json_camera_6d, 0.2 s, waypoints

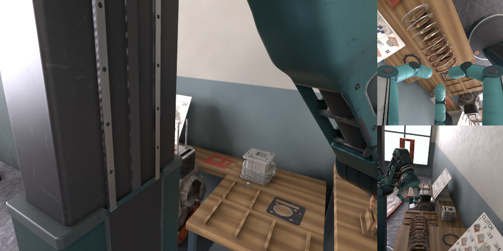R 488 33 414, 4 89 45, -100 3 2, 32, tips 0 -24 137, 21 12 136, -21 12 136. Base. Camera 485, 4 -95 -32
{"arm": {"position": [0.488, 0.033, 0.414], "rotation": [-0.002, 0.447, -0.895, -0.999, 0.034, 0.020], "gripper": 0.032, "thumb": [0.000, -0.024, 0.137], "index": [0.021, 0.012, 0.136], "middle": [-0.021, 0.012, 0.136]}, "base": [0.000, 0.000, 0.000]}

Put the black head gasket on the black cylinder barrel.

{"arm": {"position": [0.477, 0.021, 0.476], "rotation": [0.158, 0.423, -0.892, -0.987, 0.067, -0.143], "gripper": 0.032, "thumb": [0.000, -0.024, 0.137], "index": [0.020, 0.012, 0.136], "middle": [-0.021, 0.013, 0.136]}, "base": [0.000, 0.000, 0.000]}
